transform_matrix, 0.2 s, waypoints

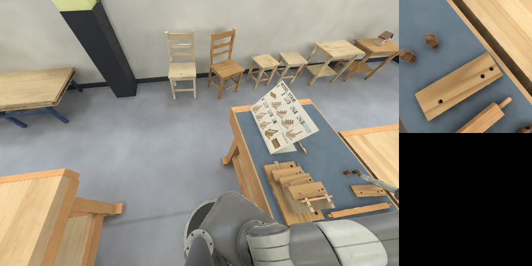R 736 -492 88, 61 11 -79, 13 -99 -3, 152, tips 0 -119 157, 30 116 161, 0 116 161, -30 116 161. Base. Camera -5 199 867, 42 33 -84, 62 -78 0
matrix: 0.782 0.133 0.608 0.736 0.084 -0.991 0.108 -0.492 0.617 -0.034 -0.786 0.088; gripper: 0.152; thumb: 0.000 -0.119 0.157; index: 0.030 0.116 0.161; middle: 0.000 0.116 0.161; ring: -0.030 0.116 0.161
base: 0.000 0.000 0.000

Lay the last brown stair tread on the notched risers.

matrix: 0.783 0.132 0.608 0.767 0.085 -0.991 0.105 -0.468 0.617 -0.031 -0.787 0.078; thumb: 0.000 -0.119 0.156; index: 0.030 0.117 0.160; middle: 0.000 0.117 0.160; ring: -0.030 0.117 0.161
base: 0.001 0.000 -0.001
